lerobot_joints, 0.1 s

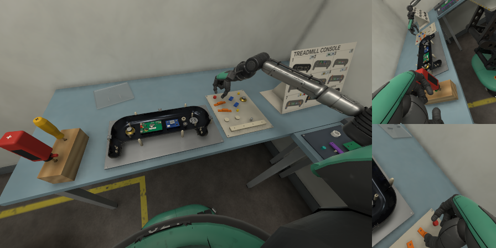R joints 56 63 -54 91 72 -53 1, 573 -319 99, 0 0 -100, 93 37 0, 15, tips 15 26 124, 15 69 125, 6 43 74, -10 41 66, -21 39 59. L joints 43 109 -45 98 141 -78 -87, 342 460 223, -1 0 -100, -26 97 0, 16, tips 17 -25 107, 17 -68 108, 6 -43 74, -10 -41 66, -21 -39 59. Torso joints 273. Base. Head -15 47. Camera 117 -20 514, 59 -18 -79, -25 -97 2
{"right_j1.pos": 56.1, "right_j2.pos": 63.0, "right_j3.pos": -54.2, "right_j4.pos": 90.8, "right_j5.pos": 72.5, "right_j6.pos": -53.0, "right_j7.pos": 1.2, "right_grip.pos": 16, "right_thumb_x.pos": 15.0, "right_thumb_y.pos": 25.7, "right_thumb_z.pos": 123.9, "right_index_x.pos": 15.4, "right_index_y.pos": 68.6, "right_index_z.pos": 125.3, "right_middle_x.pos": 6.3, "right_middle_y.pos": 43.1, "right_middle_z.pos": 73.9, "right_ring_x.pos": -9.9, "right_ring_y.pos": 40.5, "right_ring_z.pos": 66.0, "right_little_x.pos": -21.1, "right_little_y.pos": 39.2, "right_little_z.pos": 59.4, "left_j1.pos": 42.8, "left_j2.pos": 108.5, "left_j3.pos": -45.4, "left_j4.pos": 97.8, "left_j5.pos": 141.2, "left_j6.pos": -78.2, "left_j7.pos": -87.3, "left_grip.pos": 16, "left_thumb_x.pos": 17.1, "left_thumb_y.pos": -25.2, "left_thumb_z.pos": 106.8, "left_index_x.pos": 17.1, "left_index_y.pos": -68.4, "left_index_z.pos": 107.6, "left_middle_x.pos": 6.2, "left_middle_y.pos": -43.3, "left_middle_z.pos": 73.7, "left_ring_x.pos": -9.7, "left_ring_y.pos": -40.6, "left_ring_z.pos": 66.3, "left_little_x.pos": -20.9, "left_little_y.pos": -38.7, "left_little_z.pos": 59.4, "t1.pos": 273.2, "forward.pos": 0.0, "left.pos": 0.0, "turn_left.pos": 0.0, "pan.pos": -14.8, "tilt.pos": 46.7}

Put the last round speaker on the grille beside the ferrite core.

{"right_j1.pos": 55.2, "right_j2.pos": 64.9, "right_j3.pos": -52.5, "right_j4.pos": 85.9, "right_j5.pos": 73.5, "right_j6.pos": -52.1, "right_j7.pos": 0.9, "right_grip.pos": 16, "right_thumb_x.pos": 15.1, "right_thumb_y.pos": 26.2, "right_thumb_z.pos": 123.9, "right_index_x.pos": 15.4, "right_index_y.pos": 68.3, "right_index_z.pos": 125.3, "right_middle_x.pos": 6.2, "right_middle_y.pos": 43.2, "right_middle_z.pos": 74.1, "right_ring_x.pos": -9.9, "right_ring_y.pos": 40.6, "right_ring_z.pos": 66.2, "right_little_x.pos": -21.6, "right_little_y.pos": 39.5, "right_little_z.pos": 59.2, "left_j1.pos": 42.8, "left_j2.pos": 108.5, "left_j3.pos": -45.4, "left_j4.pos": 97.8, "left_j5.pos": 141.2, "left_j6.pos": -78.2, "left_j7.pos": -87.3, "left_grip.pos": 16, "left_thumb_x.pos": 17.1, "left_thumb_y.pos": -25.3, "left_thumb_z.pos": 106.8, "left_index_x.pos": 16.7, "left_index_y.pos": -68.4, "left_index_z.pos": 107.5, "left_middle_x.pos": 6.2, "left_middle_y.pos": -43.3, "left_middle_z.pos": 73.9, "left_ring_x.pos": -9.8, "left_ring_y.pos": -40.7, "left_ring_z.pos": 66.4, "left_little_x.pos": -20.6, "left_little_y.pos": -38.6, "left_little_z.pos": 59.3, "t1.pos": 273.2, "forward.pos": 0.0, "left.pos": 0.0, "turn_left.pos": 0.0, "pan.pos": -14.8, "tilt.pos": 46.7}
